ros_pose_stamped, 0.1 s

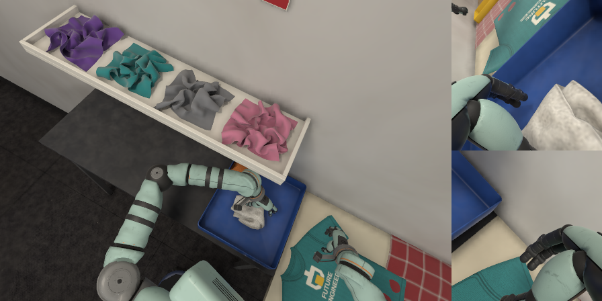R 531 -284 957, 0 0 -100, 100 -1 0, 43, tips 12 11 105, 17 67 105, 3 67 105. L 552 -52 856, -1 3 -100, -14 99 3, 81, tips 12 10 103, 18 -87 105, 3 -89 105. Base. Camera 246 61 1776, 45 12 -89, 46 -88 12
right_pose: {position: {x: 0.5310, y: -0.2839, z: 0.9574}, orientation: {x: -0.709, y: -0.705, z: -0.001, w: 0.001}}
right_gripper: {position: 0.0427}
right_thumb: {thumb_x: 0.0123, thumb_y: 0.0114, thumb_z: 0.1046}
right_index: {index_x: 0.0174, index_y: 0.0666, index_z: 0.1051}
right_middle: {middle_x: 0.0032, middle_y: 0.0668, middle_z: 0.1053}
left_pose: {position: {x: 0.5523, y: -0.0519, z: 0.8559}, orientation: {x: 0.069, y: -0.998, z: -0.014, w: 0.005}}
left_gripper: {position: 0.0806}
left_thumb: {thumb_x: 0.0124, thumb_y: 0.0103, thumb_z: 0.1033}
left_index: {index_x: 0.0180, index_y: -0.0874, index_z: 0.1048}
left_middle: {middle_x: 0.0032, middle_y: -0.0894, middle_z: 0.1054}
base: {forward: 0.0000, left: 0.0000, turn_left: 0.000}

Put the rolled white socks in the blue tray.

right_pose: {position: {x: 0.5308, y: -0.2837, z: 0.9574}, orientation: {x: -0.709, y: -0.705, z: 0.000, w: 0.001}}
right_gripper: {position: 0.0429}
right_thumb: {thumb_x: 0.0124, thumb_y: 0.0112, thumb_z: 0.1046}
right_index: {index_x: 0.0174, index_y: 0.0661, index_z: 0.1051}
right_middle: {middle_x: 0.0032, middle_y: 0.0661, middle_z: 0.1048}
left_pose: {position: {x: 0.5525, y: -0.0522, z: 0.8395}, orientation: {x: 0.070, y: -0.997, z: -0.016, w: 0.000}}
left_thumb: {thumb_x: 0.0125, thumb_y: 0.0100, thumb_z: 0.1037}
left_index: {index_x: 0.0180, index_y: -0.0882, index_z: 0.1048}
left_middle: {middle_x: 0.0032, middle_y: -0.0893, middle_z: 0.1054}
base: {forward: 0.0001, left: -0.0002, turn_left: 0.000}
